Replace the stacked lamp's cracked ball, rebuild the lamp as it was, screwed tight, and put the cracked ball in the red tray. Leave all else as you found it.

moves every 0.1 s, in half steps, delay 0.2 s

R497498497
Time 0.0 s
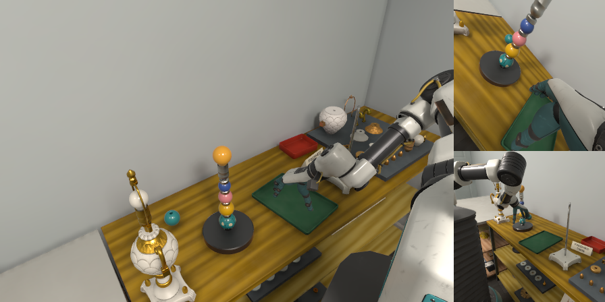C535 R542674423500600500420500559096t515488623i521606624m504606625r487607622l472604602e633589424

hold
Ri501500500r500489501l500498501
Ri502500500m501500500r500458494l502476507
Rm502500500r502436467l506446496
Rm502500500r503449447l507439468
Ri501500500r502476456l504462454
Rl502488463
Rl500500483
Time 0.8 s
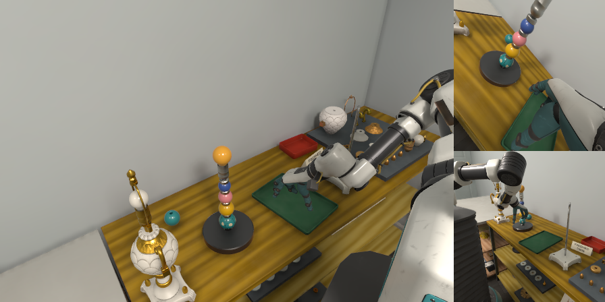C535 R542674423500600500420500559096t515488623i523606624m506606625r489543591l477550598e633589424

R499498499r500501495l501500494
Rr500500498
R497496503499504501500r500500498
R496492507496510507500r500500499
R495490514493516513500
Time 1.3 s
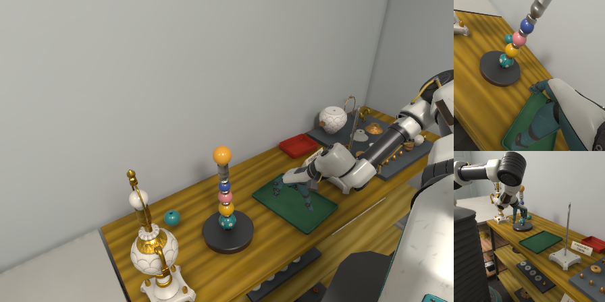C535 R542674423500600500420500559096t515488623i524605624m506606625r490540568l479539560e633589424

R495488520489522517500
R494486524485528522500
R490486526483532525500
R488486527481534526500
R487484526479534529500
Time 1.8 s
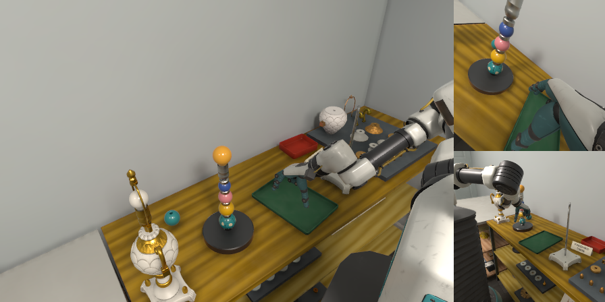C535 R541672428486599492431496573096t515488623i524605624m506606625r490540567l479539559e641598420

R484484526476534532500
R482488522474532534500
R481490518474530534500
R479490514476528529500
R478490512477524528500
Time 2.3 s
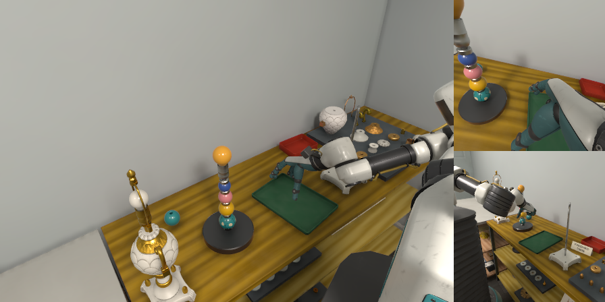C535 R537668435455587480459499591096t515488623i524605624m506606625r490540567l479539559e648618411

R478492509480520525500
R480494506482514519500
R485494502486510515500
R489494500493508510500
R494498500
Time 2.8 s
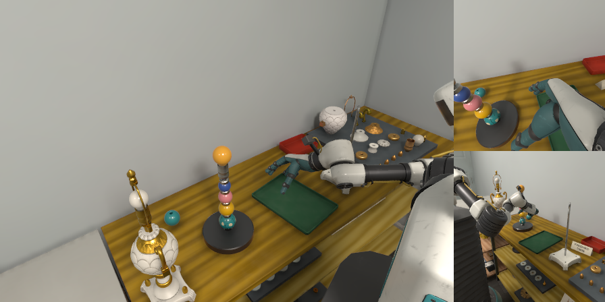C535 R531666437432569475477512597096t515488623i524605624m506606625r490540567l479539559e647636402

R496498499500500500500
hold
hold
R499498499500500500500
hold
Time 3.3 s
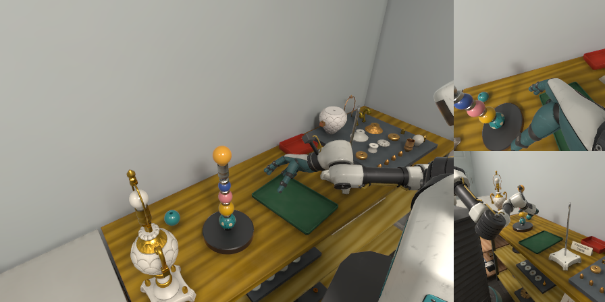C535 R530665438428565475479514597096t515488623i524605624m506606625r490540567l479539559e646639400

R497496497
R496486499e500492497
R496468499e498482493
R497454497e500464494
R498446496e504446504
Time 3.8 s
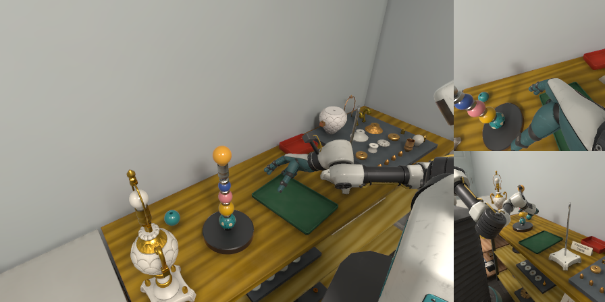C535 R530664438428564475479514597096t515488623i524605624m506606625r490540567l479539559e646637401

R499450499e504448504
R497456500e500462497
R497464500e497474492
R497464497e497472492
R497472497e495482485
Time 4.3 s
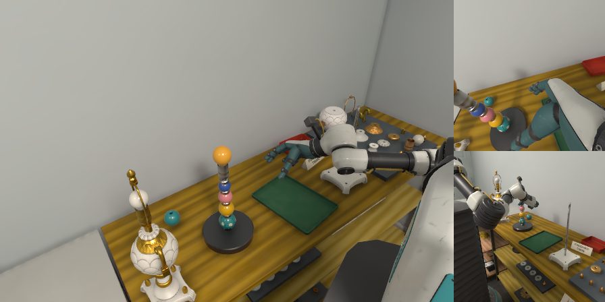C535 R530651438428565475479514597096t515488623i524605624m506606625r490540567l479539559e646627401

Re495494485
hold
R496500499
hold
hold
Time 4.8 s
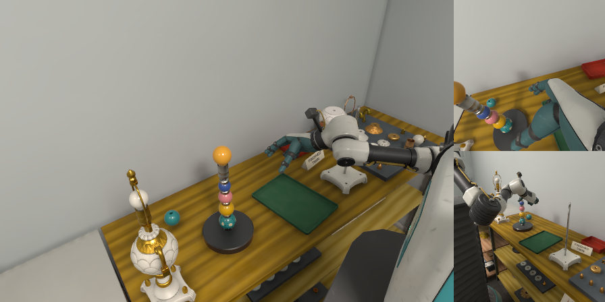C535 R530645438428565475479514597096t515488623i524605624m506606625r490540567l479539559e645624397

hold
B496497507
B489492519
B481487533
B474483544
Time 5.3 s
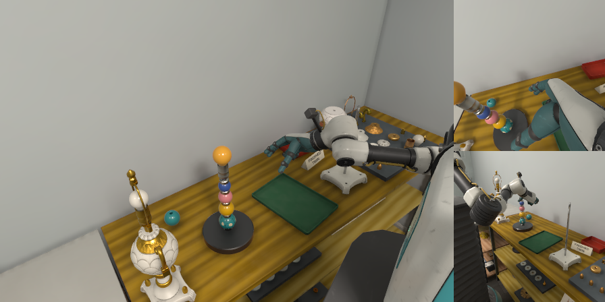C535 R528645437428565474478514596096t515488623i524605624m506606625r490540567l479539559e645624399

B469479552
B468477555
B470479552
B474482546
B480485537
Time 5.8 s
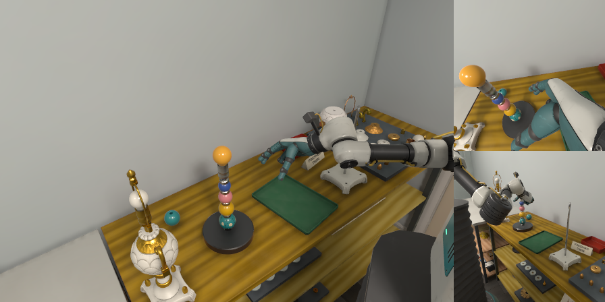C535 R526645428433565463463514592096t515488623i524605624m506606625r490540567l479539559e646624409

B488491523
R491500498 B495497509
hold
hold
hold
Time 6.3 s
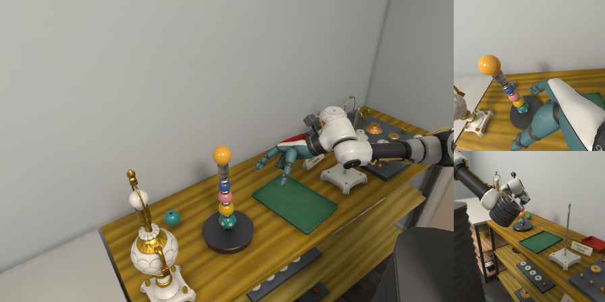C535 R524645422438564455452514587096t515488623i524605624m506606625r490540567l479539559e645625416

hold
hold
hold
hold
hold
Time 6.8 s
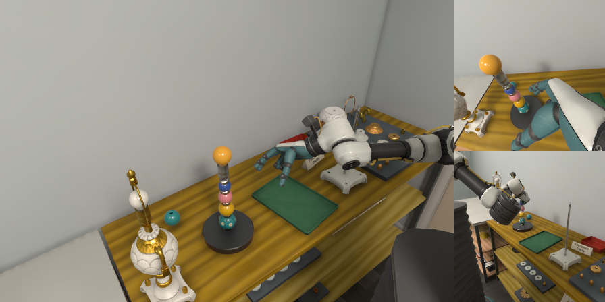C535 R524645422438565455452514587096t515488623i524605624m506606625r490540567l479539559e646624416

R490490499501504499500t500505501i500492501m500495500
R486478501504510498500
R476462502508518497500i500493501m500495500
R466448504510526495500t500506500i500498500m500495500
R459440503511530494500i500499500m500495500
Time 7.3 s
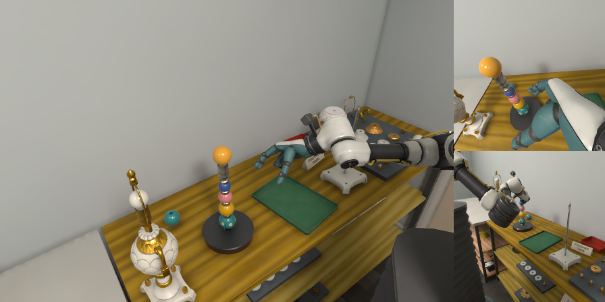C535 R523643422437565459456513589094t515492624i524599625m506603625r490540567l479539559e643628414

R459440503511530494500t500508501i500497500m500497500r500500499
R459440503511530494500t500501500i500500499m500498500
R459438506512532492500i500501500
R463442504511530494500
R475458501507522495500
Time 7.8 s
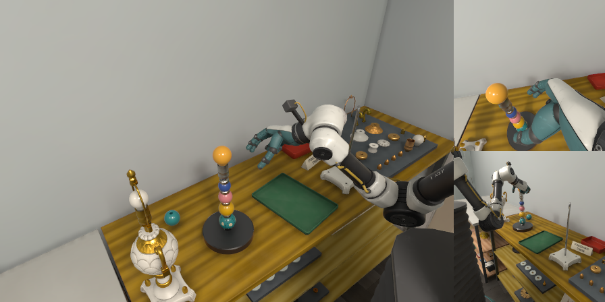C535 R513629425432571482481506598081t515500625i524595625m506597625r490540566l479539559e604651388

R486474501506512497500
Ri500499500
R501494499501502499500
hold
hold
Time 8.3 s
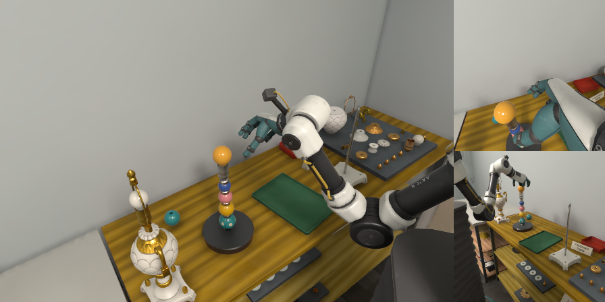C535 R507620427433574498497500600083t515498624i524596626m506596625r490540566l479539559e580648375

hold
hold
R500494494
hold
R501494496
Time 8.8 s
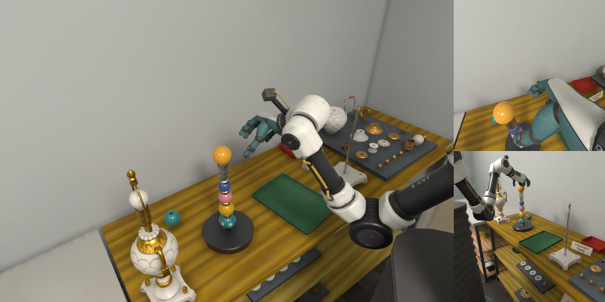C535 R507620427434575498497500600083t515498624i524596626m506596625r490540566l479539559e580648374

hold
hold
hold
R496502496500506497500t500506500i500496500m500495500
R490508496500514494500
R481514494500522489500t500506500i500496500m500495500
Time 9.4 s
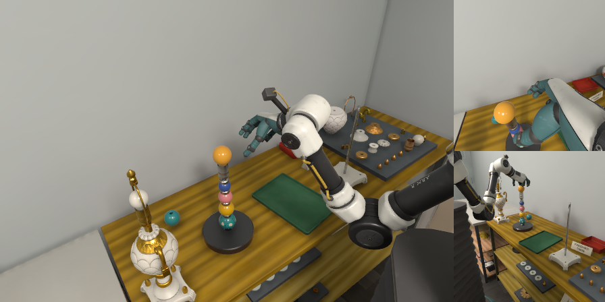C535 R507620426434575499498500600083t515498624i524596626m506596625r490540566l479539559e578648373

R474522493498528482500i500496500m500496500
R466528493496536478500t500509500i500496500m500496500
R462534494493544475500t500501500m500498500
R462536494492546473500
R462534494489544474500
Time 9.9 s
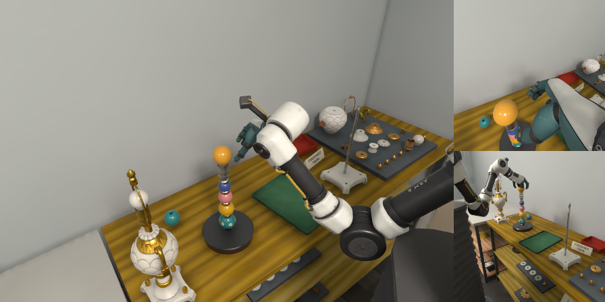C535 R502625426445583511520501598068t515506624i523589625m506589625r490540566l479539559e568643363

R465532497488540478500
R470526497489534482500
R477522498489526485500
R483516498491520489500
R489510498494514492500
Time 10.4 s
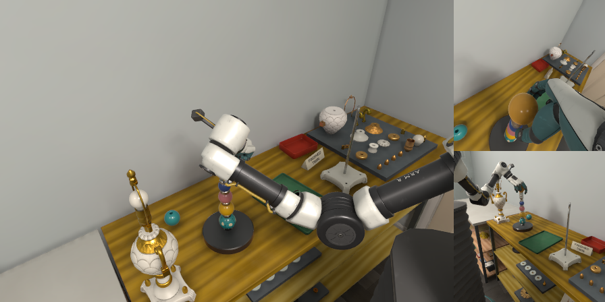C535 R492636426471594519556500583068t515506624i523588625m506588625r490540566l479539559e554630363

R496504496496510496500
hold
R500498497
R500496497
hold
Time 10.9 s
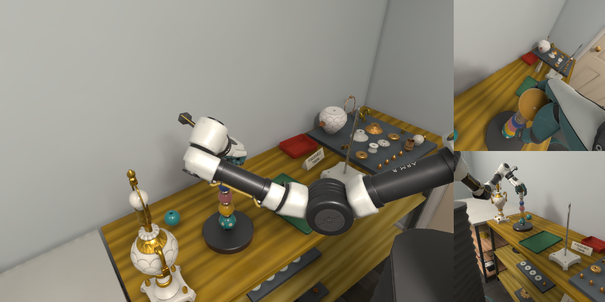C535 R490639426480596517567500575068t515506624i523588625m506588625r490540566l479539559e549623366

Rt500506500i500494500m500494500
R503496497501496499500t500512500i500488500m500488500
R503496497501492499500t500512500i500488500m500488500
R503498497500490500500t500511500i500488500m500488500
R501498499500490500500t500510500i500488500m500488500
R501498499500490500500t500509500i500488500m500488500
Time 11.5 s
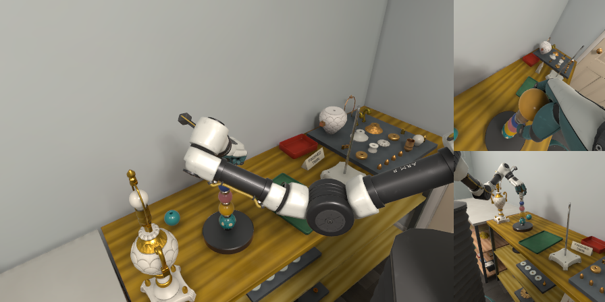C535 R490639426480597517564500577048t515515624i524578626m506578625r490540566l479539559e549624366

R501498499500490500500t500509500i500494500m500495500
R503498497500490500500t500499500i500499500
R501500496501486499500t500510497i499495498m500496498r500501499l500501499
R500500497501480499500t501522493i499489496m500490495r500500497l500500498
R501498499500474500500t502530489i498485495m500486494l501500497
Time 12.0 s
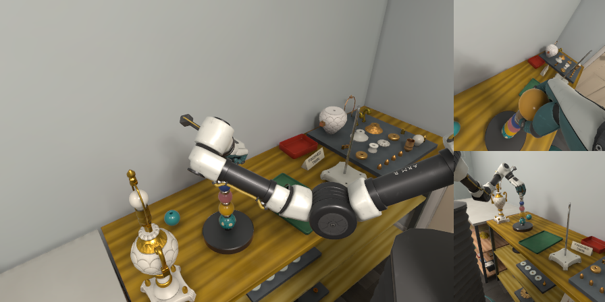C535 R490639426479597514557500582028t516523625i524566626m506567626r490540566l479539559e551626365

R501498499500470500500t502528490r500500497l501500497
R501498499500464500500t502529490i498485496m499486495r500500497
R501498499500458500500r500500497l500500498
R503498500501450501500r500500497l500500498
R503498500500436500500
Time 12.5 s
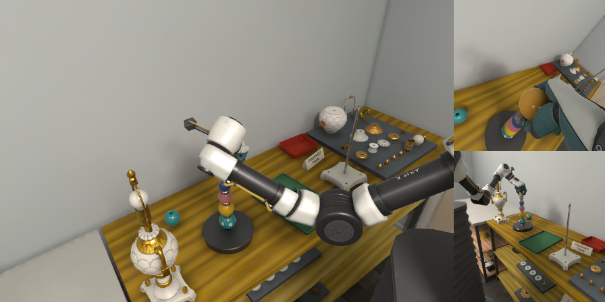C535 R490639426476597508534500594024t516526624i523565625m506565625r490540562l479539556e555631365

R500496500501422499500r500501497l500501498
R501494501501410499500
R499494501501402501500t502528490i498486495r500501498l500501498
R499494501501400501500
R499494501501400501500t502527491i498487496m500488495r500501498l500501499
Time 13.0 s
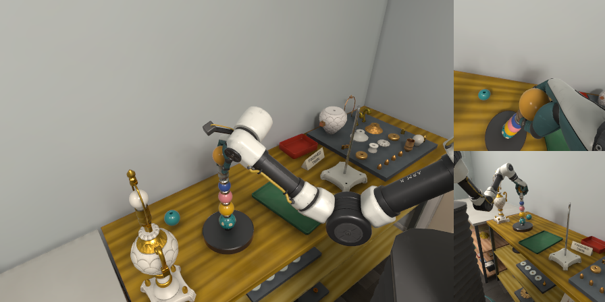C535 R490639426476597492469501595024t516526624i524564625m505565625r490540558l479540553e564639372

R497494500500400500500
R496494499500402500500
R496494499500400500500t502526491r499502499l500501499
R497494497500398500500
R497494497499406501500
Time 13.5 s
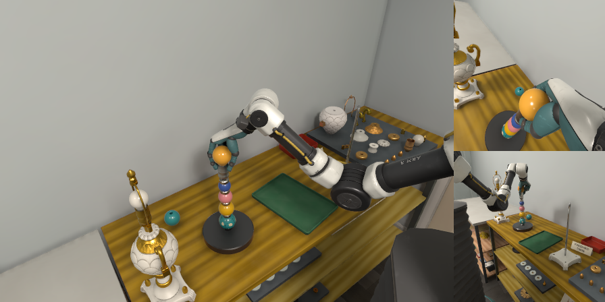C535 R489639426493597476405501532024t515525624i524564625m506565625r490541556l478541551e574635396

R497494497499418501500
R498494496501432501500
R498494496501446501500
R500494497500462500500
R500494497500476500500t501528491
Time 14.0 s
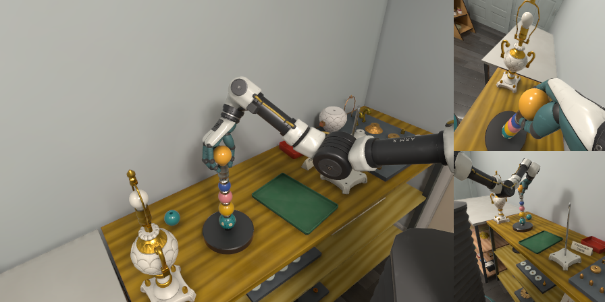C535 R489639426513597477412500452024t516525624i524564625m506565625r490543556l478542551e562616404

R500494497501488501500
hold
hold
R501494499500506500500t501523493i498489497m500490497
R501494499500516500500t500510498i499495499m500496499
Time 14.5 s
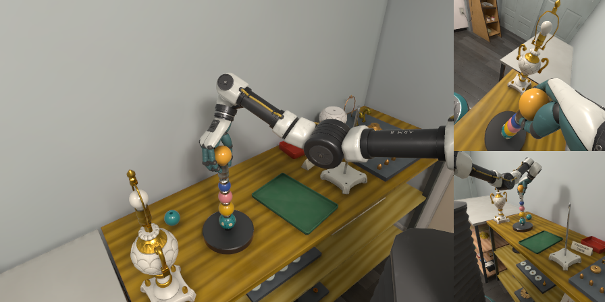C535 R489639426517597480424500435024t516525624i524564625m506565625r490543556l478542551e557608403

R503494500500538500500t500499500i500501500m500501500
R503494500500558500500t500497500i500503500m500503500
R506494500500578500500t500496500i500505500m500505500
R507496498500590500500t500491500i500512500m500511500r500498504l501498503
R507498495500596500500t500493500i500510500m500509500r500499504l500499503
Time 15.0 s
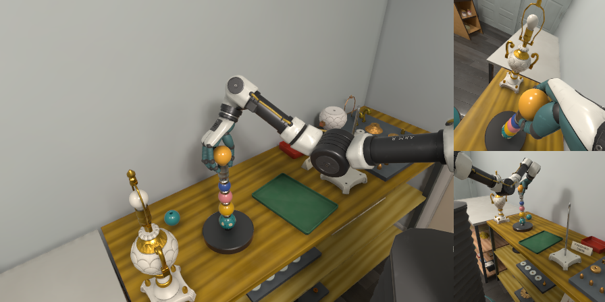C535 R489639426512597477410500457029t516523624i524566625m506566625r490543556l478542551e563618404

R505498494500602500500t500497500i500506500r500498507l501498506
R505498494500604500500l500499503
R504498496500600500500r500500504
R504498496500598500500r500500502l500500502
R504498493501600499500m501500500r500500502
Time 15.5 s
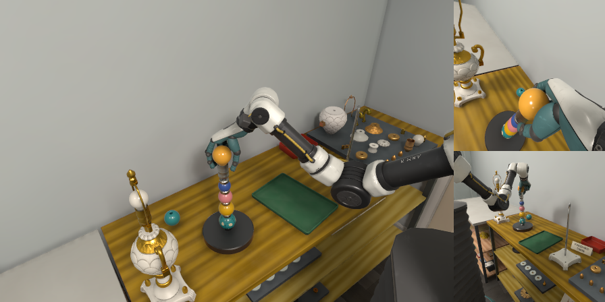C535 R490639426486597478415500553045t515516624i524577625m506577625r490541563l478540556e573638388

R504498493500600497500
R502498491500604497500r500500502l501500502
R502498491500606497500
R501498490500600497500
R500496492501588499500l500499501
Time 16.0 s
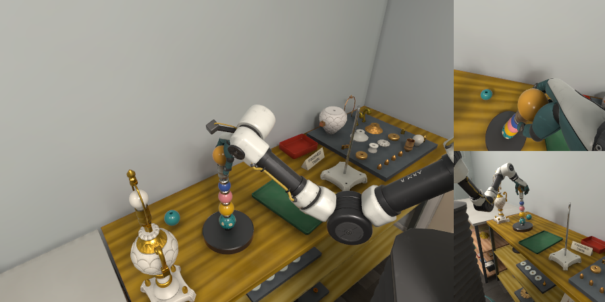C535 R490639426474596495484500599045t515516624i524577625m507577625r490541565l478540558e563638369

R498496493501574499500
R500496494501558499500
R500496494500538500500
R501496496499524499500
R501496496499512499500
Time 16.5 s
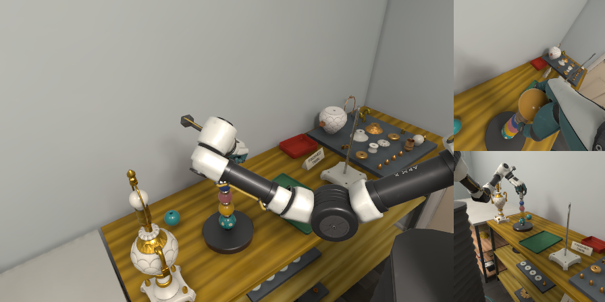C535 R490639426479596516560499580045t515516624i524577625m507577625r490541566l478539560e550625365

R501496496500504500500
hold
hold
R501498499499496501500t500505500i500495500m500495500
R503498500499492501500t500512500i500488500m500488500
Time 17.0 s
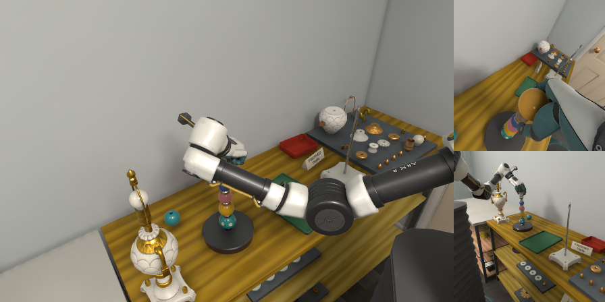C535 R490639425481597518566500575045t515516624i524577625m507577625r490541566l478539560e549623366

R503498500500490500500t500512500i500488500m500488500
R501498499500488500500t500503500i500498500m500499500
R501498499500480500500t500507498i499499499m499499499r500500498l501501498
R503496500500466500500t501516496i499495498m499495497r500500497
R504496501501446501500t501521493i499492497m499492496l501501497
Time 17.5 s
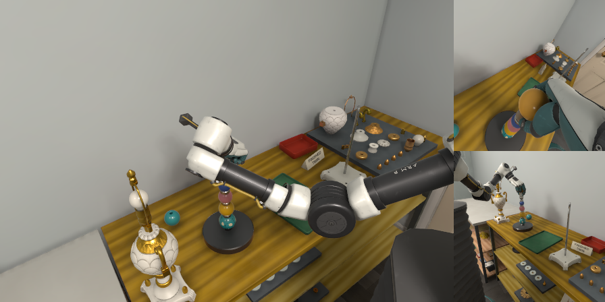C535 R490639426479597515559500581029t515524625i524567626m507568626r490541566l478539560e550625366

R504496501501426501500t501519494r500500497
R504496504501410501500t501521494i499490498m500490497r500500497l501500498
R503496506501400501500l500500498
R502494504501398501500i499490498r500500497l500500498
R499496504501396501500l500500498
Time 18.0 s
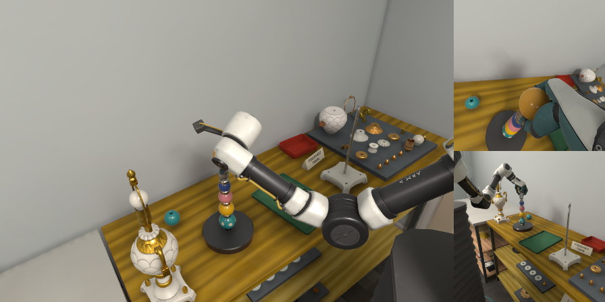C535 R490639426474596499499501600024t516527624i523566625m506566624r490541562l479540556e559635366

R497496503501396501500
R499496501501400501500m500492497r500501497l500501498
R497496500500402500500
R497496500500400500500
R496496499500398500500t500522493r500501498l500501498
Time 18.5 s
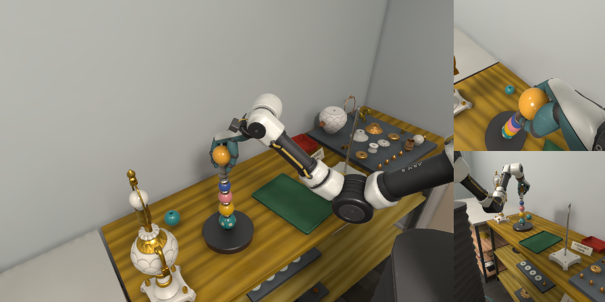C535 R490639426485597479418500557024t516526624i524565625m506566624r490541558l478540553e572639386

R497496497500398503500
R497494497500406503500
R497494497499416501500
R498494496499430501500
R498494496500446500500
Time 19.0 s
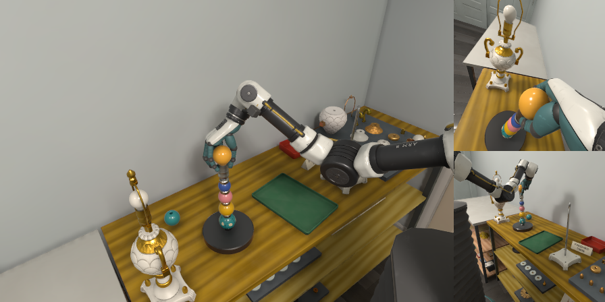C535 R489639426508597476405500470024t516526624i524566625m506566624r490542556l478542551e569624403

R498494496500462500500t500520494m500492497r500501500
R501494496500476503500t500516496i499493498m500494498
R501494496500486503500t500518495i499492498m500493498
Rt500520494i498491497m500492497
Rt500522493i498490497
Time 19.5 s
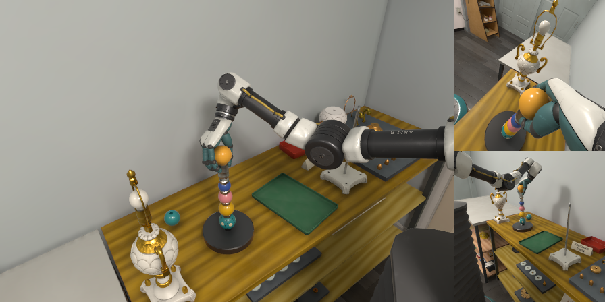C535 R489639426516597480423500436025t516526624i524566625m506566625r490543556l478542551e558609404

hold
Rt500516496i499493498m500494498
R501496499500504500500t500506498i500497499m500497499
R503496497500512500500t500499500i500501500m500501500
R501496499500532500500t500497500i500503500m500503500
R504496498500554500500t500496500i500505500m500505500
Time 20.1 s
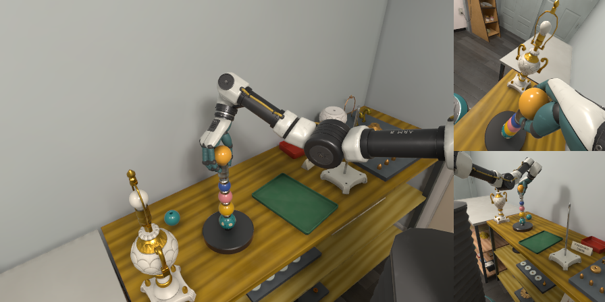C535 R489639426516597480423500437026t516525624i524566625m506566625r490543556l478542551e557608404

R507496498500574500500t500492500i500510500m500509500r500499502l500499503
R507498498500586500500i500508500r500498506
R506498497499594501500t500496500r500499505l501498506
R506496497499600501500r500499503l500499504
R505496494500604500500r500500502l500500503
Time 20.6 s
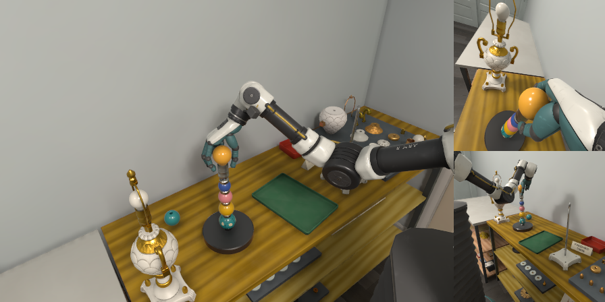C535 R489639427499597474400500503045t515517624i524576625m506576625r490541561l478540554e573630401

R504496493499602499500r500500502l500500502
R504498493499600499500r500500502
R504498496500598497500r500500502
R503498494500598497500r500500502l501500501
R501498493500602497500
